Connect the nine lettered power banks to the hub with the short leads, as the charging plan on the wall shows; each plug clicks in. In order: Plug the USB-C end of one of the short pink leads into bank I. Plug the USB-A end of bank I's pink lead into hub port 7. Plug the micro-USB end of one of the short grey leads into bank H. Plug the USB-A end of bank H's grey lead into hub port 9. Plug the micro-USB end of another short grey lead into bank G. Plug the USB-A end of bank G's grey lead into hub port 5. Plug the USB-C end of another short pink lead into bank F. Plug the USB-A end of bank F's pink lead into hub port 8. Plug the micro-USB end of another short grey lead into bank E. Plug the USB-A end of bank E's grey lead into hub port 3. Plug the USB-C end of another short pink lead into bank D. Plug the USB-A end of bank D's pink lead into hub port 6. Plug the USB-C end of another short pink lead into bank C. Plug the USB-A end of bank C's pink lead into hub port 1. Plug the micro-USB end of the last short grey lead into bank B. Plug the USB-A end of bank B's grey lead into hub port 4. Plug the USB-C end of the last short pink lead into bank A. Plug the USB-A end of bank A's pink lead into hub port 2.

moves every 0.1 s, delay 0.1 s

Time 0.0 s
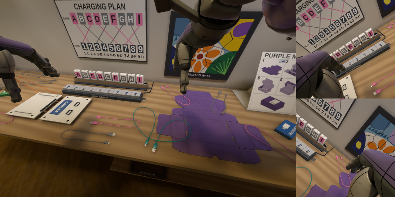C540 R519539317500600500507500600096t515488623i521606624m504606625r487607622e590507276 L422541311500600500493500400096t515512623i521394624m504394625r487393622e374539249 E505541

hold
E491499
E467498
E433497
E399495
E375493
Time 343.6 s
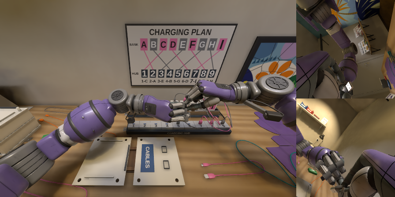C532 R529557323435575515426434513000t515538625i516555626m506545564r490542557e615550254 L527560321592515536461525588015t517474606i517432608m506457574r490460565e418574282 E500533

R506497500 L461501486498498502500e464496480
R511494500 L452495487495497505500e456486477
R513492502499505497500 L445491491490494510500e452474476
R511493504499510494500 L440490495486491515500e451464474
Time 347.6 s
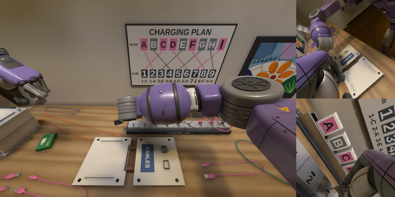C532 R506592346554583511503485599000t514538625i516555626m506545563r490543556e550536299 L412549314500600500401500515015t517474606i517432608m506457574r490460566e380533258 E500533

hold
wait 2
R500500500
R501501500
R501502500
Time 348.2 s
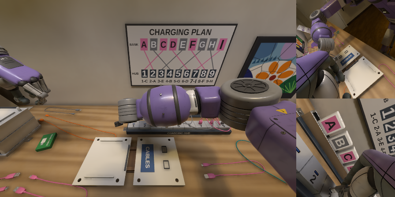C532 R506593346554583511503485599000t514538625i516555626m506545563r490543556e551537299 L412549314500600500401500515015t517474606i517432608m506457574r490460566e380533258 E500533

R500503500
R500502500
R500502500
hold
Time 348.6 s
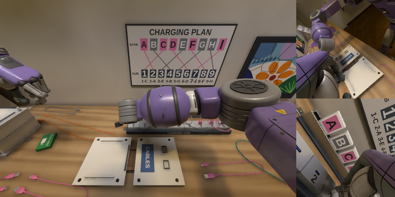C532 R506594346554583511503485599000t514538625i516556626m506545563r490543556e551537299 L412549314500600500401500515015t517474606i517432608m506457574r490460566e380533258 E500533

R500502500 L500500500
hold
hold
R501500500
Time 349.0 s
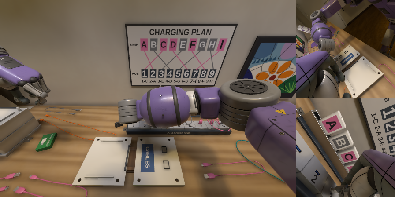C532 R506594346554583511503485599000t514538625i516556627m506545563r490543556e550537299 L412549314500600500401500515015t517474606i517432608m506457574r490460566e380533258 E500533

R501499500
R500498500
R499498500
R499499500
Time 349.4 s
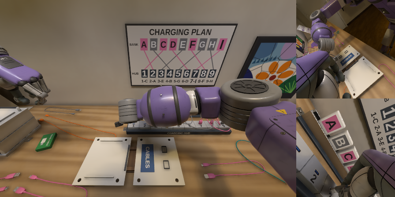C532 R506594346554583511503485599000t514538625i516556626m506545563r490543556e551537299 L412549314500600500401500515015t517474606i517432608m506457574r490460566e380533257 E500533

hold
R500502500
hold
R500503500
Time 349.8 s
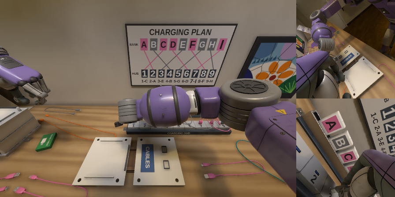C532 R506594346554583511503485599000t514538625i516556626m506545563r490543556e550537299 L412549314500600500401500515015t517474606i517432608m506457574r490460566e380533258 E500533

hold
R500502500
hold
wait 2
R500503500500500507500e510499499
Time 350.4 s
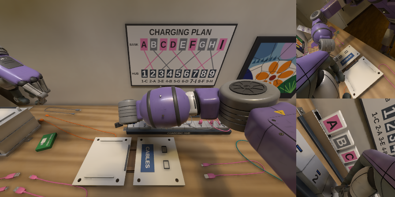C532 R506595346554583511503485599000t514538625i516556626m506545563r490543556e550538299 L412549314500600500401500515015t517474606i517432608m506457574r490460566e380533258 E500533

R501505500500500512500
R502504500500500510500
R500502499500500504500
R499500500
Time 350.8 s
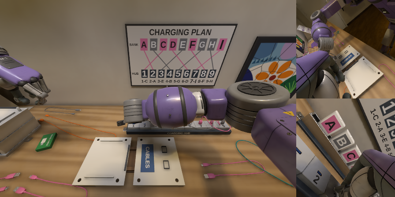C532 R506596346545589511505485599000t514538625i516556627m506545563r490543556e555538299 L412549314500600500401500515015t517474606i517432608m506457574r490460566e380533258 E500533

hold
hold
R500501500501500500500t503516495i503483494
R500502500502501500500t504526490i505474488m500499501r500500501
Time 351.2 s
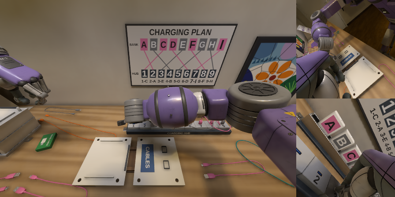C532 R506596346544589511505485599000t514538625i516556627m506545563r490543556e555538299 L412549314500600500401500515015t517474606i517432608m506457574r490460566e380533258 E500533

R499504499504504500500t505533484i507467482
R499507498505507500500
R499509498506509500500t506533484m500500499
R500510498506510499500r500500499
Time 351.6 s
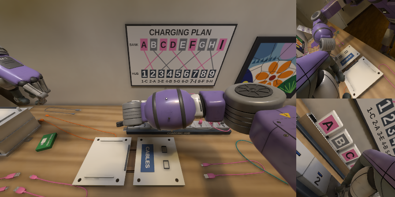C532 R506597346545588514510480597000t512540624i516555626m506544564r490543557e553540299 L412549314500600500401500515015t517474606i517432608m506457574r490460566e380533258 E500533

R500512498505510499500
R500513498504510499500
R500513499504510499500
R500514499503510499500
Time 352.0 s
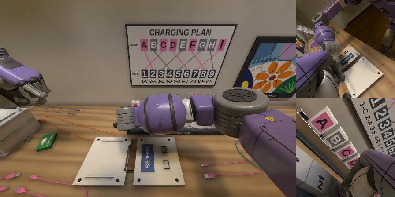C532 R505598346547587515523471593000t509542623i516556627m506545563r490543556e548543299 L412549314500600500401500515015t517474606i517432608m506457574r490460566e380533258 E500533

R501514498502508499500
R501514498502507499500e488507499
R502514498501506499500
R502512499499502499500t512526488
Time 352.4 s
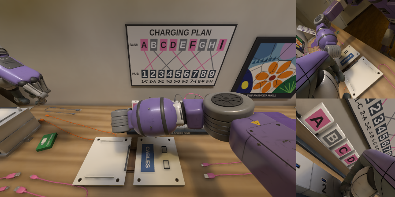C532 R505599346550585515534465587000t506545622i516557627m506545563r490543556e543545299 L412549314500600500401500515015t517474606i517432608m506457574r490460566e380533258 E500533

R503507499495492501500
R503502500492483502500
R503501500494486501500
hold
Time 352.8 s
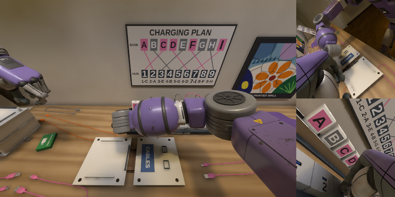C532 R505599346549586516529467590000t505546622i516558627m506545563r490543556e546544299 L412550314500600500401500515015t517474606i517432608m506457574r490460566e381533258 E500533

hold
R501501500497497501500t511524489i506467484
R501499499496494501500t510520492i505471487
R500499499t510513495i504478491m500500502r500500502
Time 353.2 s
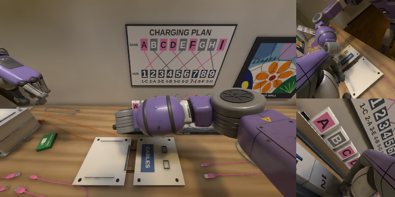C532 R505599345548586517521470593000t507545622i516558627m506545563r490543555e548543299 L412549314500600500401500515015t517474606i517432608m506457574r490460566e380533258 E500533

R500499499498498500500t508499500i501492496m500500504r500498506
Rt507490501i500502498m500499510r500496508
Rt507489502i500503499m500499508r500497508
Rt505489502i500502499r500500508
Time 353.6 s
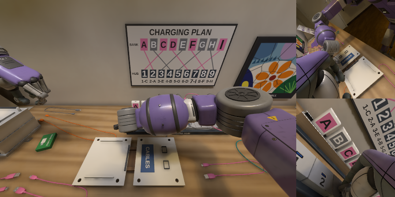C532 R505599345546587516517474595000t511541623i516559626m506544568r490540560e550542299 L412549314500600500401500515015t517474606i517432608m506457574r490460566e380533257 E500533

Rt504491501m500500502r500501507
Rt504492501m500500502r500502505
Rt504490501i500502499
R499500500t503486501i499505499
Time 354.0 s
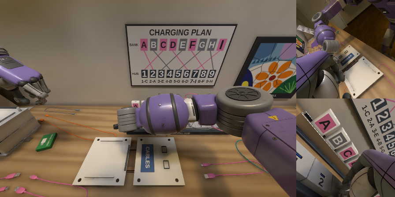C532 R505598345546587516517474595004t514534623i516562625m506544573r490540569e550542299 L412549314500600500401500515015t517474606i517432608m506457574r490460566e380533258 E500533

R498499500499499499500t503486501i499506499r500500499
R496496500497498496500t503487501i499503500
R495492501494496493500t501496501i500501501r500500498
R494489503491495490500t498505500r500500498
